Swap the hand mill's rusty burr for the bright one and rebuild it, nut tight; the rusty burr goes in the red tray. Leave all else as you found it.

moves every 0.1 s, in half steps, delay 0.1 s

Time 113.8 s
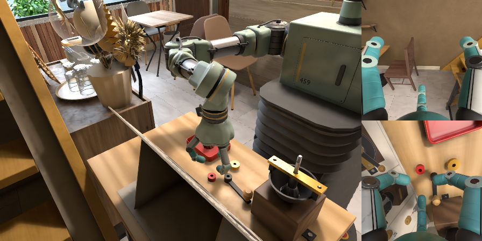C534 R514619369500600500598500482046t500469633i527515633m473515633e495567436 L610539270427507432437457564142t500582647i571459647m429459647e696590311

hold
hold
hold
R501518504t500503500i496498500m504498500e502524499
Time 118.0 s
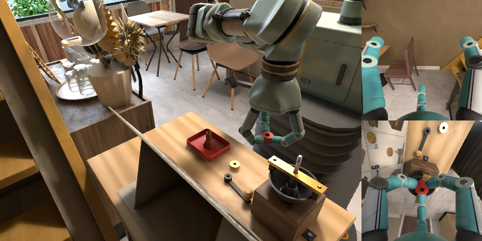C534 R541582348500600500592500540018t500483632i515508632m486508632e514538413 L610539270427507432437457564142t500582647i571459647m429459647e696590311

R568478452500468500500
R561504456500474500500
R543524471498478501500e533522461
R521524487e512526479
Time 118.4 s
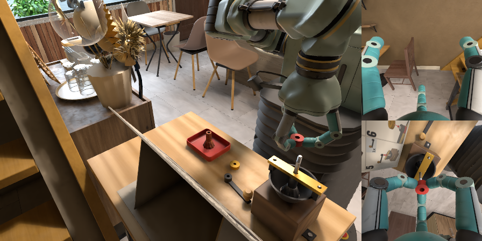C534 R552580339500600501583499556018t500483632i515508632m486508632e525533405 L610539270427507432437457564142t500582647i571459647m429459647e696590311

hold
R501500502498498501500
hold
R503498503
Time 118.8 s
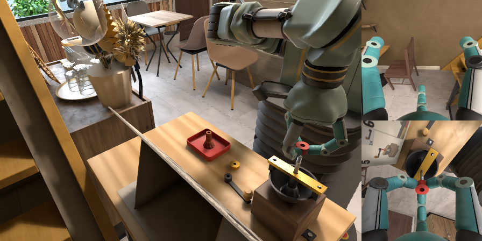C534 R553582338500600500580500560018t500483632i515508632m486508632e526536402 L610539270427507432437457564142t500582647i571459647m429459647e696590311

R503500503
R501508502
R501518502
R499522503t500506497i490495493m510494493
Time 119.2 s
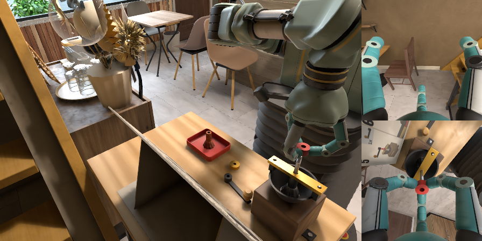C534 R554584338500600500580500560018t500483632i515508632m486508632e526537402 L610539270427507432437457564142t500582647i571459647m429459647e696590311

R499518504
R499510504
R501504504
hold
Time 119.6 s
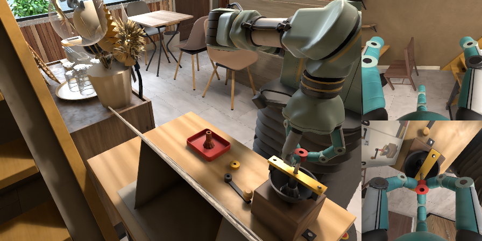C534 R554587338500600500580500560018t500483632i515508632m486508632e525539402 L610539270427507432437457564142t500582647i571459647m429459647e696590311

hold
hold
R501516504
R501536504
R499546503
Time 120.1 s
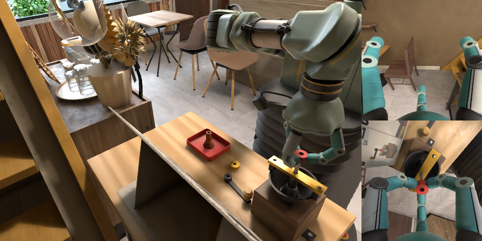C534 R554589338500600500580500560018t500483632i515508632m486508632e525540402 L610539270427507432437457564142t500582647i571459647m429459647e696590311

R499542503
R501532502
R501522504
R501512504
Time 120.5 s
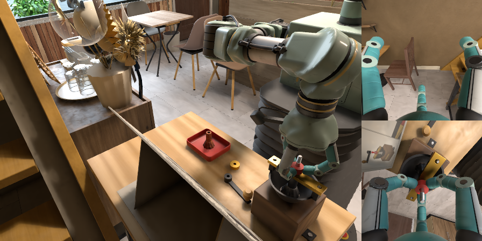C534 R554596338500600500580500560018t500483632i515508632m486508632e523545401 L610539270427507432437457564142t500582647i571459647m429459647e696590311

hold
hold
hold
Rt500503499i495497497m505497497
Rt500500499i499500500m501500500
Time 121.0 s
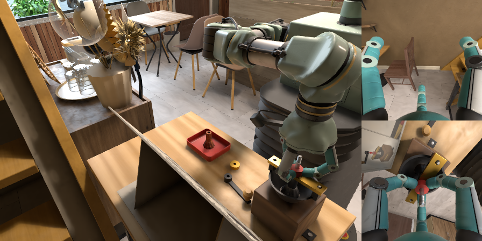C534 R554597338500600500580500560018t500483632i515508632m486508632e523547401 L610539270427507432437457564142t500582647i571459647m429459647e696590311

Rt500498500i501501500m499501500
Rt500497500i502502500m498501500
Rt500496500i503502500m497502500
Ri503502500m497502500
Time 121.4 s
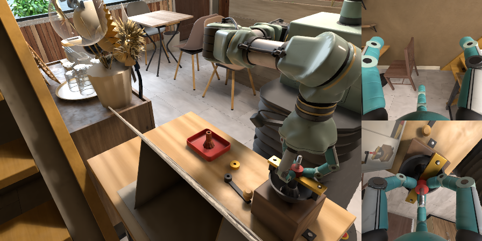C534 R554597338500600500580500560022t500481632i516509632m484509632e523547401 L610539270427507432437457564142t500582647i571459647m429459647e696590311

Rm497502500
Rm497502500
Rm498501500
hold
hold
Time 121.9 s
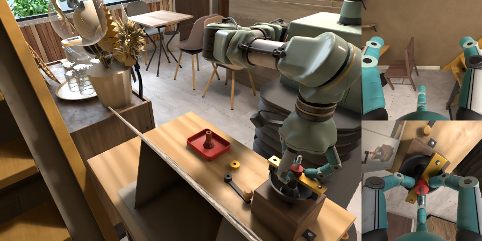C534 R554598338500600500580500560029t500477632i519511632m480511632e523547401 L610539270427507432437457564142t500582647i571459647m429459647e696590311

hold
R501496504
R501494504
R501480504
R499456503t500499500i501500500
R499432503
R501420504i501501500
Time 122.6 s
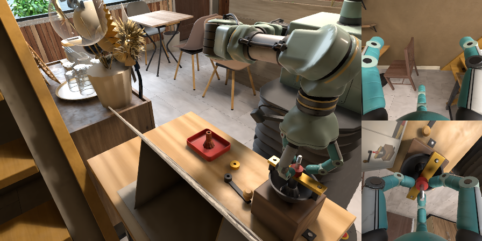C534 R553593338500600500580500560030t500477632i520511632m480511632e523545401 L610539270427507432437457564142t500582647i571459647m429459647e696590311

R489424516500496500500t500500501
R467440539500488500500
R443468562500484500500
R429502577500484500500e429510564
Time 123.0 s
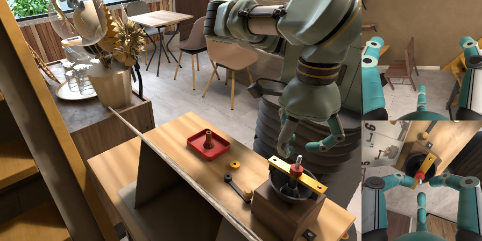C534 R550581341500600500577500563031t500477633i520512632m480511632e524535405 L610539270427507432437456564142t500582647i571459647m429459647e696590311

R429538577500482500500
R438570565502480499500
R447588556502478499500
R452598552502480499500
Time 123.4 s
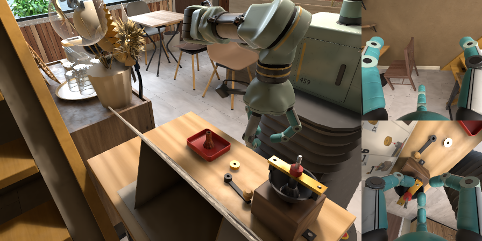C534 R538589354500600500569500572031t500477633i520512632m480511632e511539417 L610539270427507432437457564142t500582647i571459647m429459647e696590311

R454598551500482500500
R456596551500482500500
R460592545500482500500
R465588539500482500500
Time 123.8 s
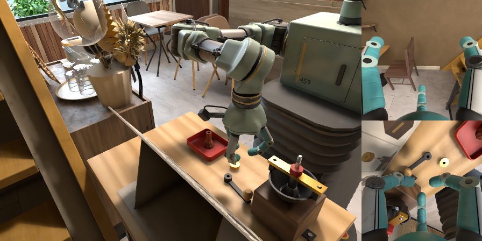C534 R530607362501600500561500580031t500477633i520512632m480511632e501551426 L610539270427507432437457564142t500582647i571459647m429459647e696590311

R474582530500484500500
R486572520500488500500
R493552511
R497528505
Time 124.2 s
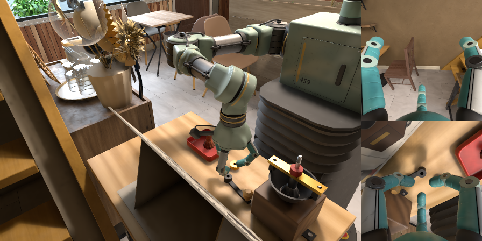C534 R525621367501600500553499585031t500477633i520512632m480511632e497561431 L610539270427507432437457564142t500582647i571459647m429459647e696590311

hold
hold
hold
R501518502
R499536503498498501500
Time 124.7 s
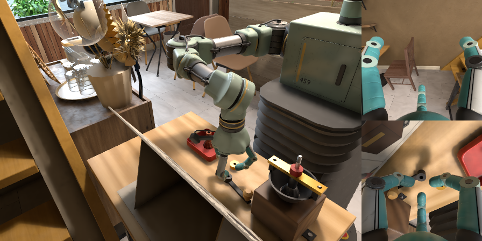C534 R525624367501600500553499585031t500477633i520512632m480511632e497563432 L610539270427507432437457564142t500582647i571459647m429459647e696590311

R499546503
R499538503e501534497
R501528502500500500500e504528492
R501520502
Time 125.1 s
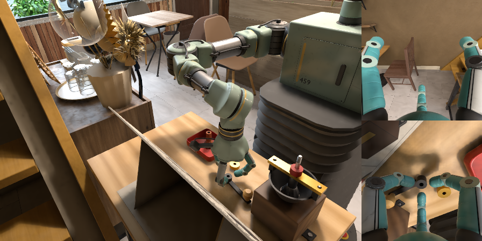C534 R525631367500600500552500586031t500477633i520512632m480511632e497568432 L610539270427507432437457564142t500582647i571459647m429459647e696590311

R501510502
hold
hold
hold
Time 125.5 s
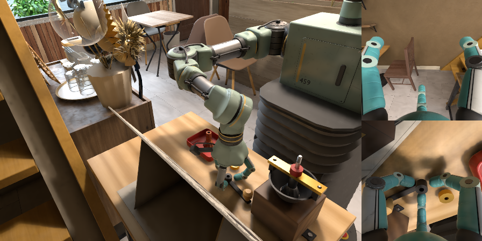C534 R525634367501600500552500585031t500477633i520512632m480511632e497571432 L610539270427507432437457564142t500582647i571459647m429459647e696590311

Rt500504500i497498501m503498501
Rt500505500i496498501m504498501
Rt500505500i496498500m504498500
Rt500504500i495497500m505498500
Rt500503500i495497500m505497500
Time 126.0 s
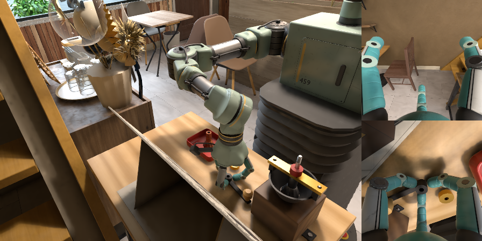C534 R525634367501600500552500585022t500482633i517510633m483509633e497571432 L610539270427507432437457564142t500582647i571459647m429459647e696590311

Rt500504500m505497500
Rt500502498i496497497m504497497
Rt500508494i488493490m512493490
Rt500514489i480489482m519489482
Rt500516488i479488481m521488481
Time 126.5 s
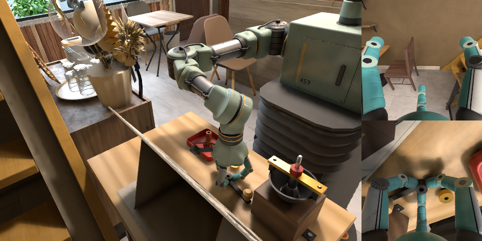C534 R525634367501600500552500585017t500483633i514508632m486508633e497571432 L610539270427507432437457564142t500582647i571459647m429459647e696590311

R501496502t500515489i480489483
R501488502
R501474502
R501450502500498500500
